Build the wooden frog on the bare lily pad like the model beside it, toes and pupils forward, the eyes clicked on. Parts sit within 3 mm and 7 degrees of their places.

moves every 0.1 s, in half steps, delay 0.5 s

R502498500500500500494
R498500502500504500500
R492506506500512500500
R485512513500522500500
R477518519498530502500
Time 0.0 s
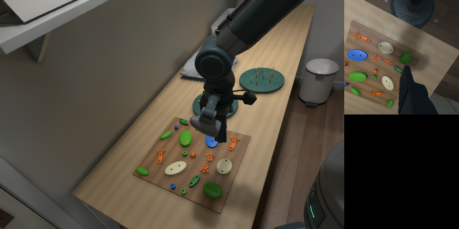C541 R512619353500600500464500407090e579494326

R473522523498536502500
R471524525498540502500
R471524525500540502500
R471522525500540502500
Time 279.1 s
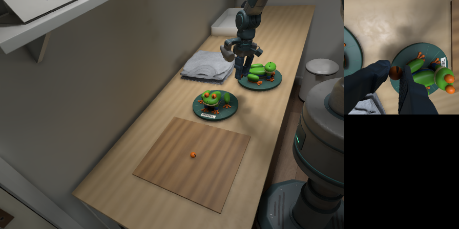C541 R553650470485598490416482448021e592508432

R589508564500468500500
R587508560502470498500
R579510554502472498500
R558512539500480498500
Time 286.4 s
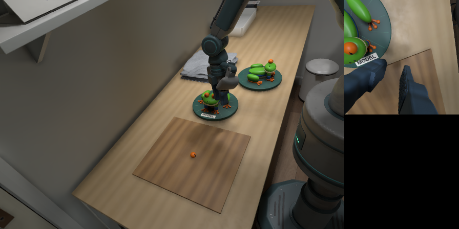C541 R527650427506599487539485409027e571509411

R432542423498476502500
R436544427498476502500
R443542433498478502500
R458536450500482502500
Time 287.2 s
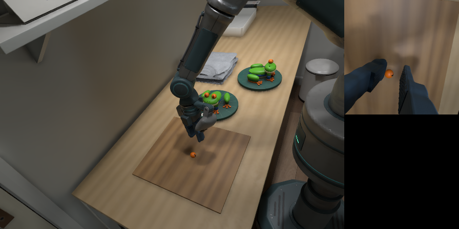C541 R496664392511599491571486431027e548524393

hold
hold
hold
hold
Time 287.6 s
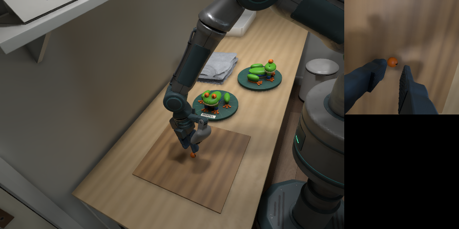C541 R490669386511599492576486436027e542531388

hold
R504498504
R504498506
hold
R502496502
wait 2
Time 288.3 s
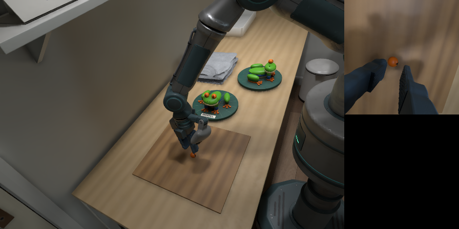C541 R490669386511599491576486436027e542531388

R504510500500500500503
R504522500
R502534498
R502538498
R504536500
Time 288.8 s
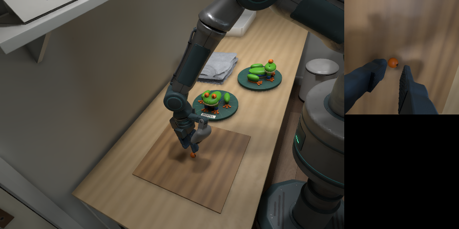C541 R490669387511599491576486436027e542531388

R504528502
R504520502
R502514500
R502508500
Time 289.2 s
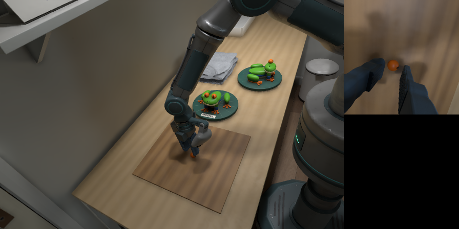C541 R490675386511599491576486436030e540534388

hold
hold
R502498502500500500479
hold
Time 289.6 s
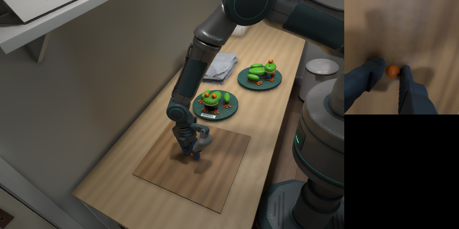C541 R490681386511599491576486436030e537538389

hold
hold
hold
hold
R504478502
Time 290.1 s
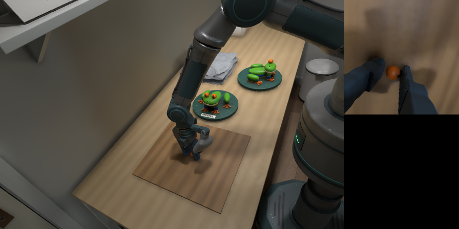C541 R490682386511599491576486436030e536539389

R506456506
R519434521
R534426540500496500500
R551428560
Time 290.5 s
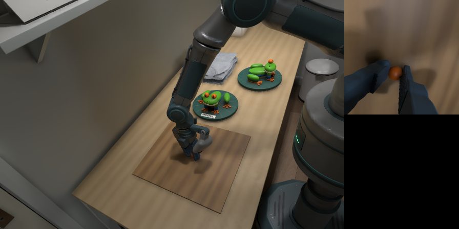C541 R490682386511599491576486436022e536539389

R561438571498496498500
R566448577498494498500
R566452579500494498500
R568454579502494498500
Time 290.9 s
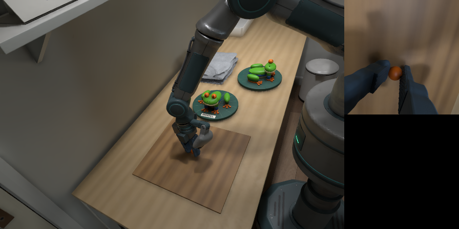C541 R492674388510599491576487436022e540533389

R570458581
R572464581500496498500
R574470583500494496500
R576476583500494496500
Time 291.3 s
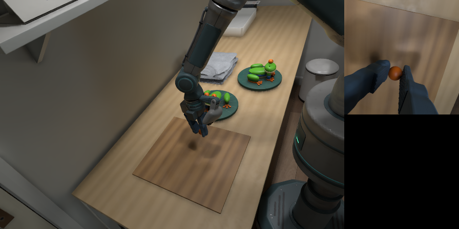C541 R503661402510599490578486439022e551521397

R576482583502494498500
R578490580502494498500
R580496580500494498500
R578498580
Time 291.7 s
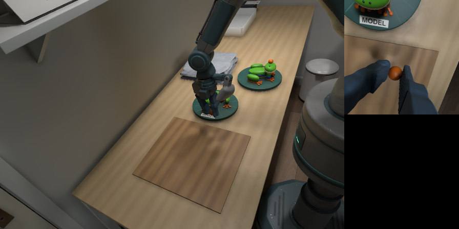C541 R515654416511599491580486441022e563513405

R580498580502496498500
R582498578502494498500
R582498578502494498500
R582498576502494498500
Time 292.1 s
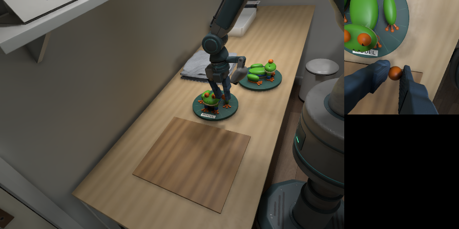C541 R533650436513599491582485445022e572509413

R584498576502494498500
R584498574
R586498574500496498500
R586498574500494498500
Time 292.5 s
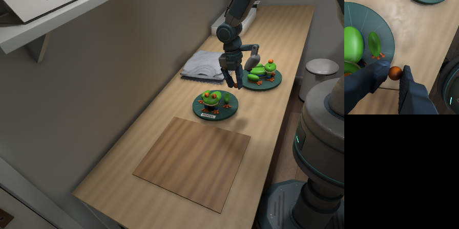C541 R549649452513599491584484448022e581508422

R586498574502494496500
R585498572502494496500
R585500570502494498500
R581508568502494498500
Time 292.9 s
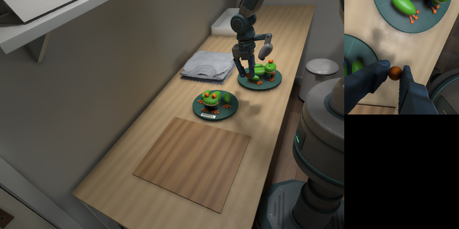C541 R567649468514599491586484451022e590508430

R573516561502496498500
R548526540
R525530519
R508522506502498498500
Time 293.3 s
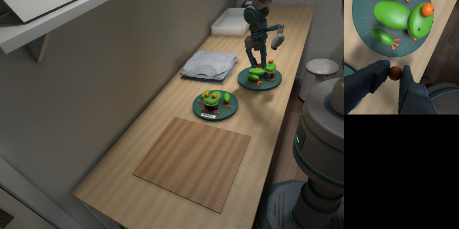C541 R584649484515598491587482455022e598510438

R502508502
hold
hold
hold
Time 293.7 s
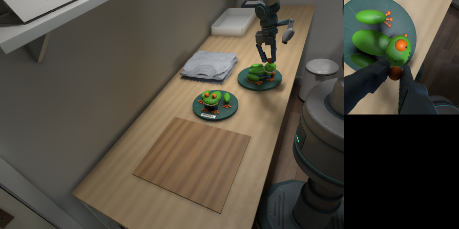C541 R599652496516598492588482457022e605514446

hold
R500500496
R500500494
R500498494
hold
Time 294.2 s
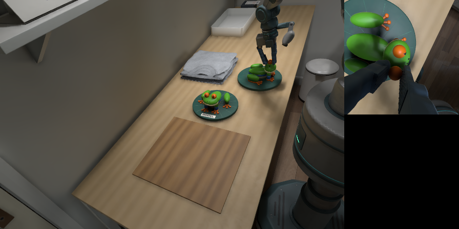C541 R600656497517598492589482458022e605516448

hold
hold
R502500498
R502504500500502502500
R502508500
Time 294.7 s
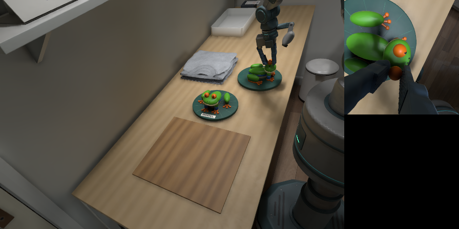C541 R600656497517598492589482458022e605516448

R502510498
R500510498
R500508498
R500506498
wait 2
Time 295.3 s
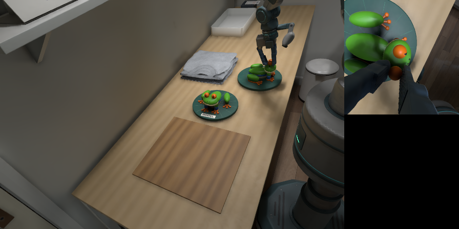C541 R600657497516598492588482457022e605517449

hold
R502504498
R502510498
R502514498
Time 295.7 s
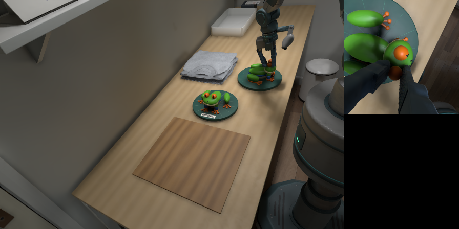C541 R600659497516598492588482457022e604518451

R502518498
R502518498
hold
R504512498
R504506498
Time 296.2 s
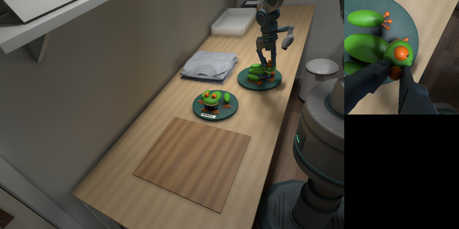C541 R599660497516598493589483457022e604518451

R504502498
R504500498
hold
hold
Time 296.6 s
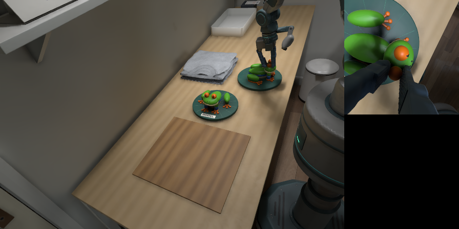C541 R599660497515599493589483457022e604519451

R502496498500500500500
hold
hold
hold
hold
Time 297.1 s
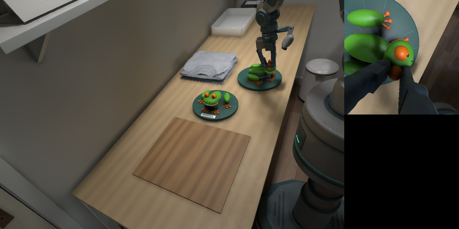C541 R599660497516598492589483457022e604518451

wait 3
R502498498500500500540
R502498498500500500540
R502498498500500500540
R500498496500500500540
R500496496
hold
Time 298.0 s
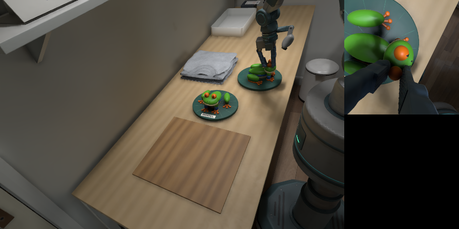C541 R599660497515598492589483457022e604518451

hold
hold
hold
hold
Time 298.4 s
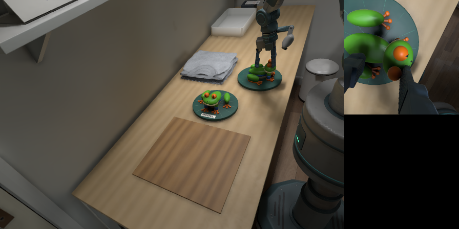C541 R599660497515598492589482457062e604518451

R504498498
R506496498502500500500
R504480498
R502456498
R500428508
R499410520
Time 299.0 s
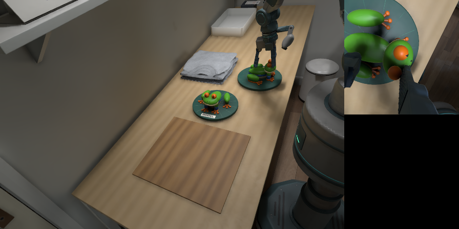C541 R599659497516598492589482457068e604518451

R498406536
R496414544
R498432540
R499454530
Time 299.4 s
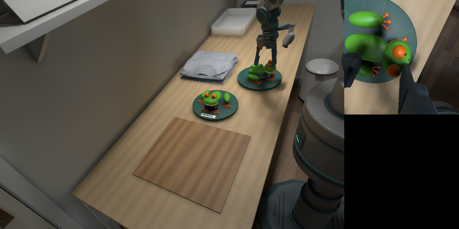C541 R600656497516599493589483457068e605516448

R501476514
hold
hold
R500498498
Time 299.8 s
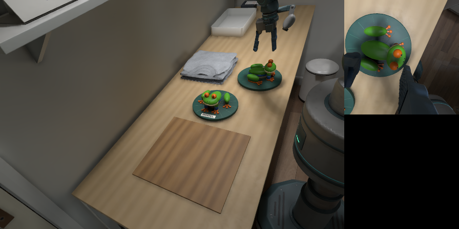C541 R599637504515599493589483457068e608510441

hold
hold
hold
hold
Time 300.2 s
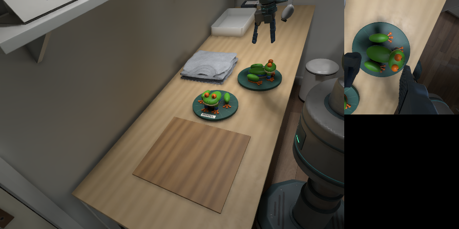C541 R599631508516598492589483457068e608509441

hold
hold
hold
hold
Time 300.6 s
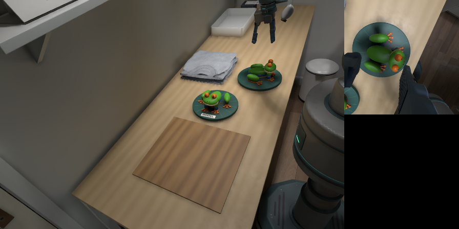C541 R599632508516598493589483457068e608510441

hold
hold
hold
hold
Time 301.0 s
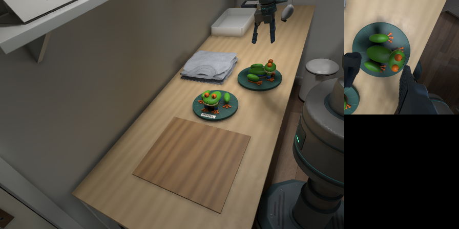C541 R599632508516598493589483457068e608510441

hold
hold
hold
hold
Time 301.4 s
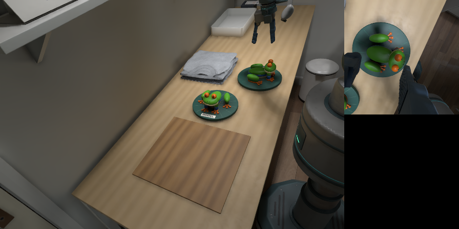C541 R599632508516598493589483457068e608510441

done
